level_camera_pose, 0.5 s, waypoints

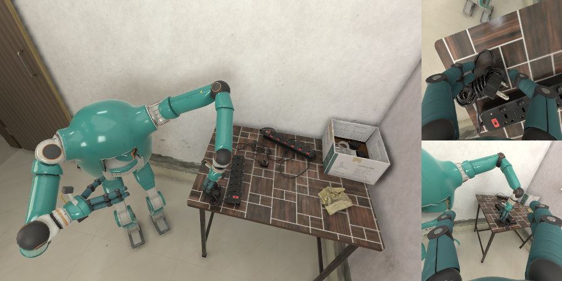R -332 639 459, 61 12 78, 77 -29 -56, 126, tips 0 -75 146, 12 74 147, -12 74 147. L 6 917 673, -19 97 14, 59 0 81, 60, tips 0 39 145, 12 -38 147, -12 -38 146. Camera 972, 0 68 73, 100 0 0
R417660365561512578577471444126t500500500i500500500m500500500 L502729418481597514559500581060t500500500i500500500m500500500

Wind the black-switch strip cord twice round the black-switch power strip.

R425665369570518569571489430106t500514500i500486500m500486500 L503720418481597514558500581061
